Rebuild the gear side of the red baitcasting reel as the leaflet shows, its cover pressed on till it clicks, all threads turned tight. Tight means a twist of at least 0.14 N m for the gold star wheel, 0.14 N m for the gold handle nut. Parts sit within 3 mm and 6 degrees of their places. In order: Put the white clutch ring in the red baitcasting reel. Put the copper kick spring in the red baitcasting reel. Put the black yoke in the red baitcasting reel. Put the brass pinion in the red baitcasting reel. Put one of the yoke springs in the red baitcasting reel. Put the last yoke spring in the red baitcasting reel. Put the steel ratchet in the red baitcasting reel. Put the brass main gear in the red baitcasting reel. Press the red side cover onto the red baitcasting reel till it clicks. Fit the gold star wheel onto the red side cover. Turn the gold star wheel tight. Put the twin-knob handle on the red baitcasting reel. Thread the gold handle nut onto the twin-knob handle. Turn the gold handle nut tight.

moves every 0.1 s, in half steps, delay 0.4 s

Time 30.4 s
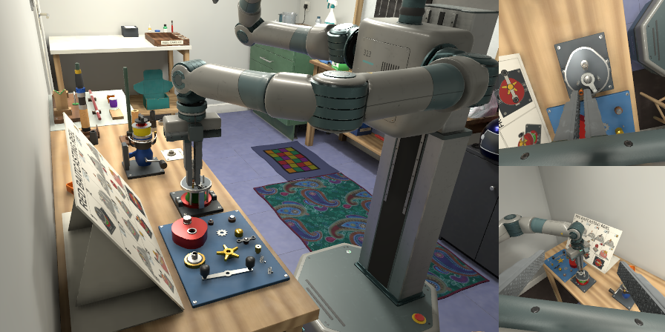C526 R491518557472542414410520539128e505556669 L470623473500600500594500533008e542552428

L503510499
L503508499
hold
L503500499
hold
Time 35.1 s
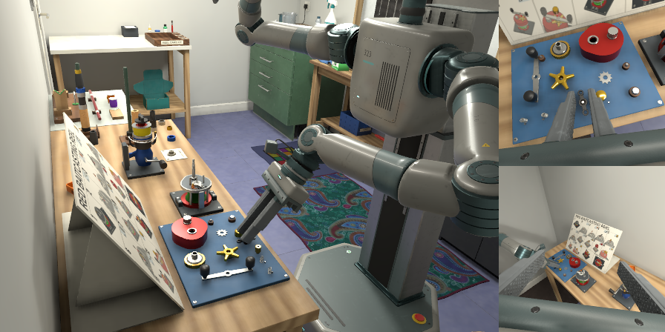C526 R491518557472542414410520539128e505556669 L502638438443580482470500595022e597576387

hold
hold
L503502499
L503502499500500500496
hold
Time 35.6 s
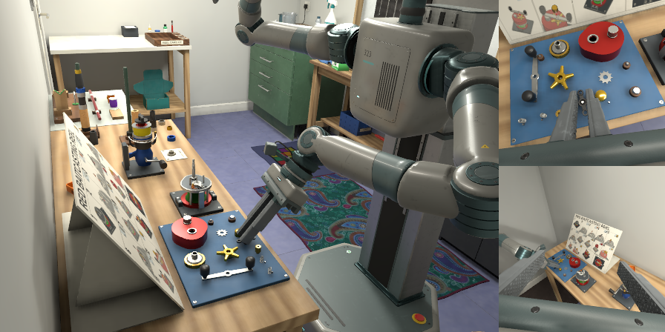C526 R491518557472542414410520539128e505556669 L502638438443580482470500595015e597576387

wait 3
L502504501
hold
hold
L502486501
L500464504
L486434520
L473420538e445456514
L453422562e416458528
L439434577500502500500e400464543
L431450589e391478557
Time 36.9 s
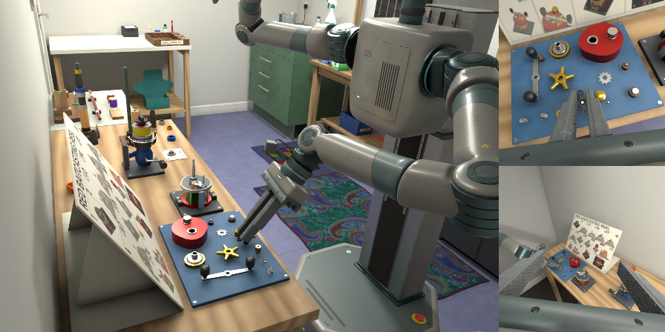C526 R491518557472542414410520539128e505556669 L502634438443580482470500595015e595574387

L428462594e388482568
L427476598e391488574
L427486598
L428496596
L433504590
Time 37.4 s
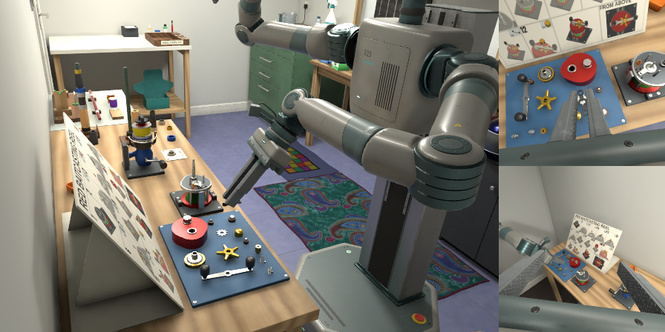C526 R491518557471542414410520539128e505556669 L489619454443580482471500596015e573567397

L448512568501502503500
L466518544
L485516522
hold
L502502501500500500500
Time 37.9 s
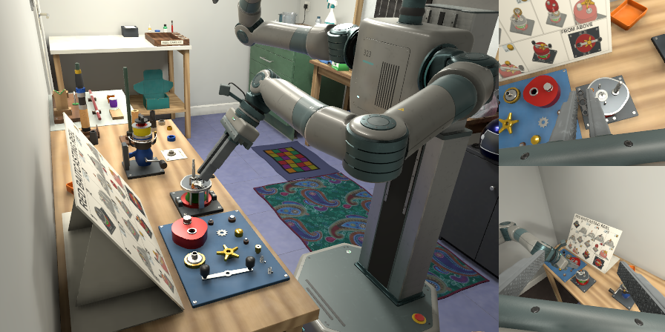C526 R491518557472542414410520539128e505556668 L473617475443580482471501596015e553567415

L503500499
hold
hold
hold
hold
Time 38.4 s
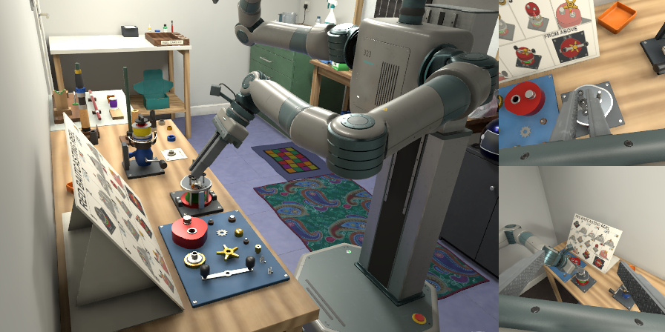C526 R491518557472542414410520539128e505556668 L469619479442580483471500596015e551569418

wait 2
L503500499500498500500
L501500498500496500500
L500502500500496500500
L500506500
L503510499
L503512499
L503514499
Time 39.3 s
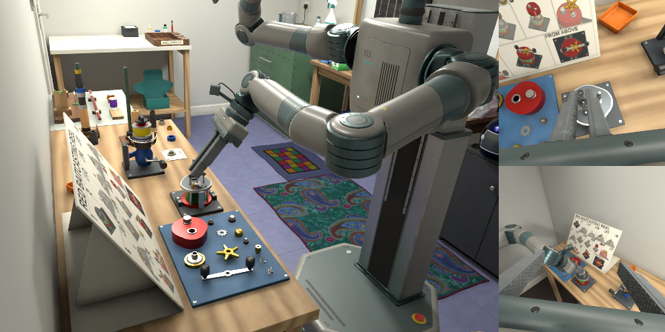C526 R491518557472542414410520539128e505556668 L469619479443580482470500595015e551569418

L503514499
L503512499
L503512499e499500502
L503512499e499500502
L503512499e499502502
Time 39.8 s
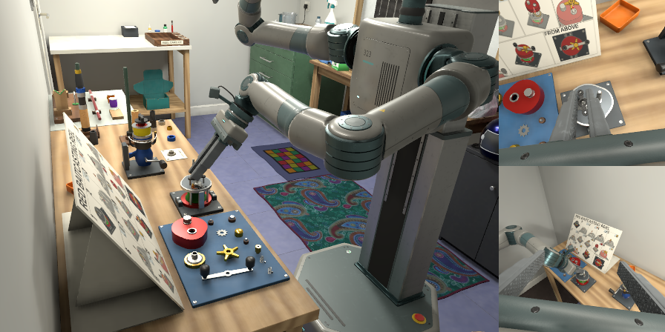C526 R491518557472542414410520539128e505556668 L469621479443580481469500595015e551571418

L503510499e499504502
Le499502502
hold
L503502499
hold
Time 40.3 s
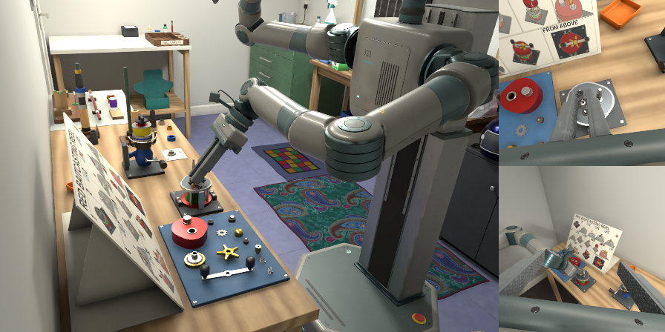C526 R491518557472542414410520539128e505556669 L469624479443580481469500595015e551571418

hold
hold
hold
hold
L502504501
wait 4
L503500499
hold
hold
hold
L501502498500500500510
L501502498500500500504
L502502501
hold
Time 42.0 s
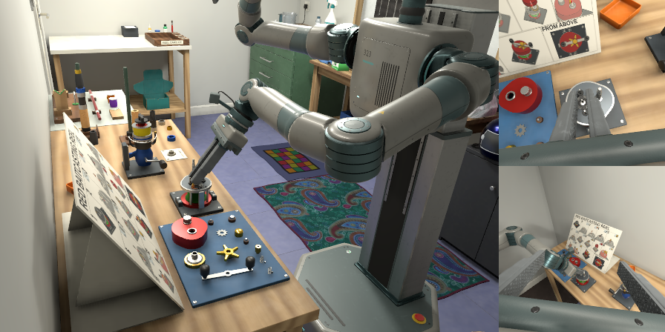C526 R491518557472542414410520539128e505556669 L469624479443580482469500595015e551571418

L502494501
L503476499
L509458491
L526444468
L547450443499500502509
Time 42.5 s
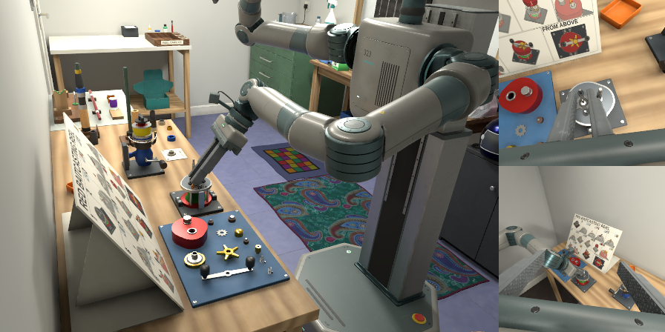C526 R491518557472542414410520539128e505556669 L469624479443580481469500595019e551571419

L566470418499502502500
L577494404e591490411
L582510397501504498500e606496409
L584520398501504498500e615500413
L584526398e620504420
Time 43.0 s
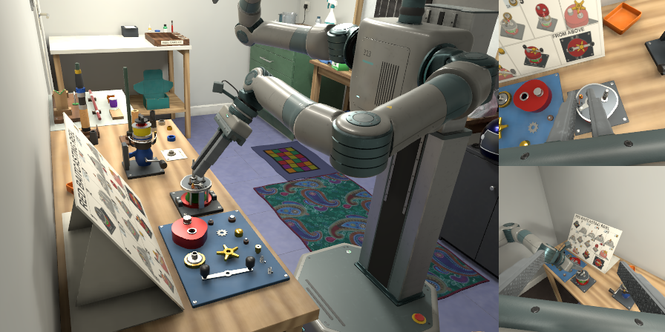C526 R491518557472542414410520539128e505556669 L474615473443580481469500595019e558566410

L581532399500502500500
L580540401500504500500
L576550406
L571560412
L559566428500502500500e600514472
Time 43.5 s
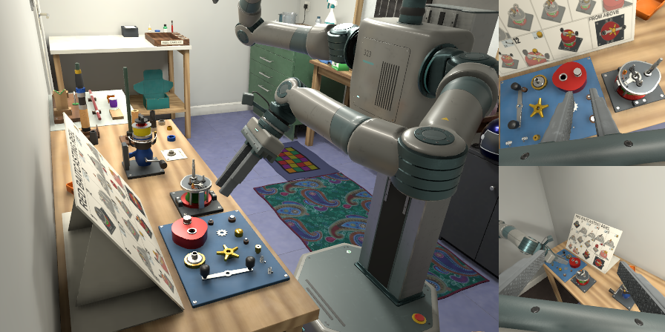C526 R491518557472542414410520539128e505556669 L492617450442580483472500596028e584567391

L538562452
L520550476
L509530491
hold
hold
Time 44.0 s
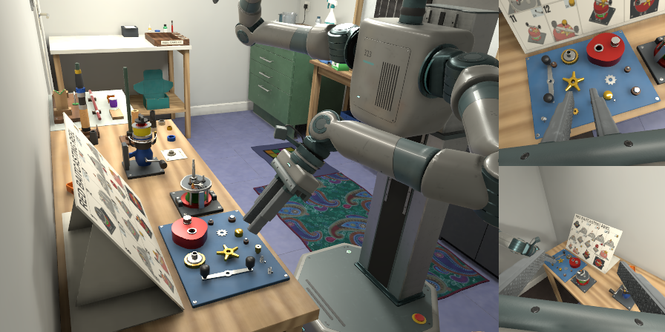C526 R491518557472542414410520539128e505556669 L507629431442580485474500597028e609571382

hold
hold
hold
L501498503
hold
hold
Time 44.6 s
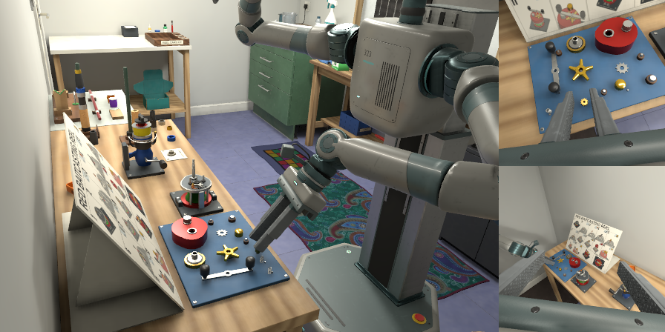C526 R491518557472542414410520539128e505556669 L509634429442580485474500597028e611572382

hold
L499508502500500500495
L498516504
L499522502
L502520501
L502514501
L502508501
